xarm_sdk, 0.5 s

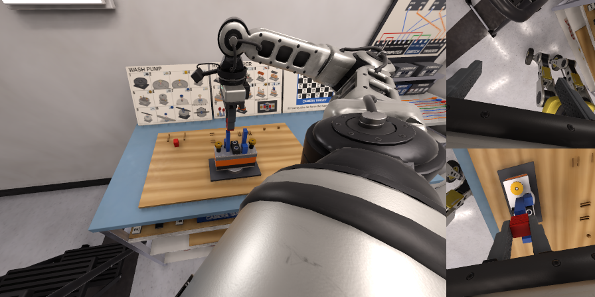R 314 -369 243, 0 0 -100, 73 -68 0, 26. L 288 365 388, 0 0 -100, 0 -100 0, 110. Base. Head -51 45. Camera 91 -63 504, 45 -55 -70, -77 -63 0
right.set_servo_cartesian([314.4, -368.8, 243.0, 180.0, -0.1, 47.3])
right.set_gripper_position(198)
left.set_servo_cartesian([287.6, 364.6, 387.9, 180.0, -0.1, 0.1])
left.set_gripper_position(850)
base.move(0.0, 0.0, 0.0)
head.move(-50.7, 44.7)

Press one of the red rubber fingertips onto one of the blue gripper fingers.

right.set_servo_cartesian([318.9, -365.0, 229.4, 179.9, 0.0, 47.2])
right.set_gripper_position(121)
left.set_servo_cartesian([288.0, 364.7, 387.7, 180.0, 0.0, 0.1])
